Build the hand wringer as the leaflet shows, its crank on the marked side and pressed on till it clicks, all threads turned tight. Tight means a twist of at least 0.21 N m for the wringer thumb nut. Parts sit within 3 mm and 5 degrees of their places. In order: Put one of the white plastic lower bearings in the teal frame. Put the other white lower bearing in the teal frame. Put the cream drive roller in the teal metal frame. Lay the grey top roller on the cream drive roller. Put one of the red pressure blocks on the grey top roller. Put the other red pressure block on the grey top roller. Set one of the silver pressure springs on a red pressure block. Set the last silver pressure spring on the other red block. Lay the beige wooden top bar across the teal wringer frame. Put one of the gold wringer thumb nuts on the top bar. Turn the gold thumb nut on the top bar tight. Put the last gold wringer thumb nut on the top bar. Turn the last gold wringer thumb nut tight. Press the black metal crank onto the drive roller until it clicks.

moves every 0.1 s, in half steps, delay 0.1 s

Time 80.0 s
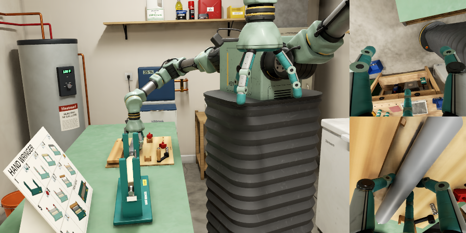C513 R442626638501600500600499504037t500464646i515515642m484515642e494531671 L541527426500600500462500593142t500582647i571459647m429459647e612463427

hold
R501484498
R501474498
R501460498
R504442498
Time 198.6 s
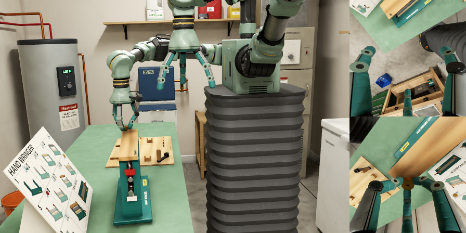C513 R445575548501600500407501462022t500481646i517510647m483508646e478505611 L502527481500600500494500600142t500582647i571459647m429459647e570463460

R503496503500508500500i489491494m510498495
R503496503500546500500m511498495e501512496
R503498503500592500500i488491494
R503498503500628500500t500509496m511497495
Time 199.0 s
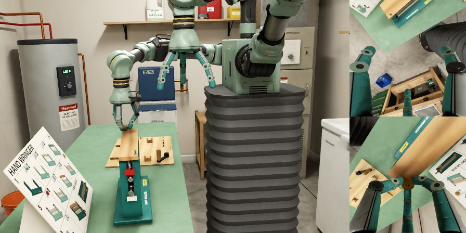C513 R445575548501600500404501473022t500481647i517510647m484509646e478505611 L502527481500600500494500600142t500582647i571459647m429459647e570463460

R503498503500646500500t500510496i486492493m511495495
R503496503500654500500i485491492m512495494
R503496503500656500500t500511496i484491492
R502496501499658502500m513495494
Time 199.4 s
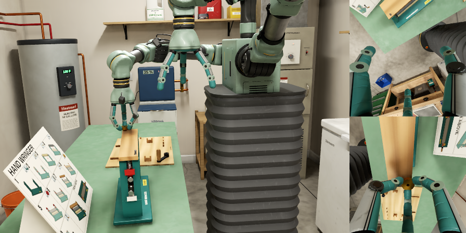C513 R445575548501600500411501546022t500481646i517510647m484509646e477506611 L502527481500600500494500600142t500582647i571459647m429459647e570463460

R502498501499656502500i485491492e497520497
R500498503500658500500
R500498503500656500500
R499498504500658500500
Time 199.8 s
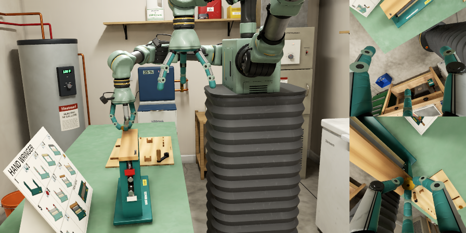C513 R445575548500600499475501597022t500481647i517510647m484510646e477508612 L502527481500600500494500600142t500582647i571459647m429459647e570463460

R499498504502658501500
R501498506502658501500
R501498506502658501500
R501498506500656500500
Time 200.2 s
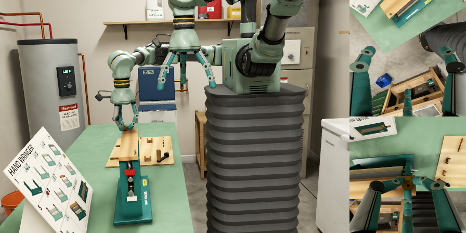C513 R445575548500600500555500583022t500482647i517510647m484510646e476510612 L502527481500600500494500600142t500582647i571459647m429459647e570463460

R501498506500656500500
R501498506500658500500
R502498507500658500500e500524490
R502498507500658500500
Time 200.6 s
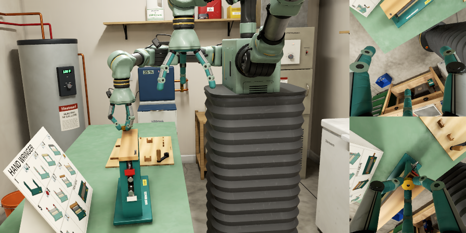C513 R445575548500600500600500505022t500482647i517510647m484510646e476512612 L502527481500600500494500600142t500582647i571459647m429459647e570463460

R503498505500658500500
R503498505500658500500
R503498505500656500500
R503498505500656500500
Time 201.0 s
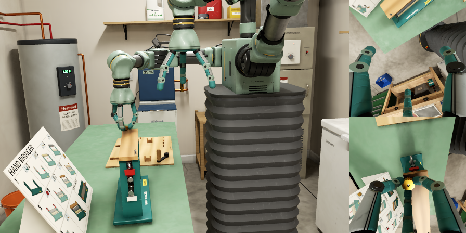C513 R445575548500600500570500429022t500482647i517510647m484510646e476516612 L502527481500600500494500600142t500582647i571459647m429459647e570463460

R505498504500656500500
R505498504500658500500
R505498504500658500500t500507497i488492494m510496495e504528488
R505498504500656500500t500502499i496497499m504499499
